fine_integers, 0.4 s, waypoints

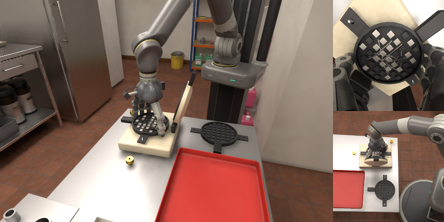R 621 -66 73, 0 0 -100, -37 -93 0, 144, tips 0 -83 177, 30 78 179, 0 84 178, -30 77 179. Base. Camera 1097 369 497, -69 -51 -51, -60 80 0
62055,-6618,7264,-30867,5844,62,14384,0,-8341,17721,3034,7788,17899,0,8373,17799,-3034,7747,17941,0,0,0

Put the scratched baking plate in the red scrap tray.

62055,-6618,7664,-31009,5870,55,12884,0,-4361,18010,3034,5767,18191,0,5887,18193,-3034,5938,18141,56,0,4
